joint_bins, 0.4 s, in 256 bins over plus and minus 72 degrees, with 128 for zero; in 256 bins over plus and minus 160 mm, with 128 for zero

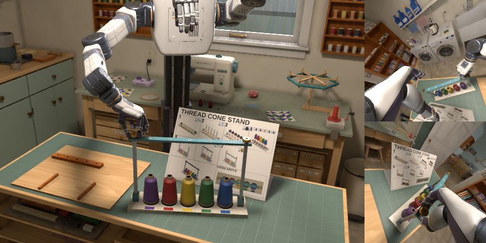R joints 73 31 -71 39 111 -84 -91, 656 -270 291, 0 0 -100, -5 100 0, 20, tips 15 31 123, 23 66 125, 6 66 125, -10 40 63, -21 39 56. L joints 111 2 -77 78 72 -98 73, 557 -96 635, 0 0 -100, -100 0 0, 96, tips 15 12 123, 21 -106 124, 4 -106 125, -13 -107 122, -28 -104 102. Torso joints 927. Base. Camera 1805 -303 840, -90 16 -40, 17 99 2

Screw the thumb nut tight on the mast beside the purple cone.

121 152 124 175 111 174 205 12 128 129 127 128 127 128 128 127 127 128 128 124 128 128 126 128 128 128 128 128 128 128 255 128 128 128 128 128 128 128 128 128 128 128 128 128 128 128 128 128 128 128
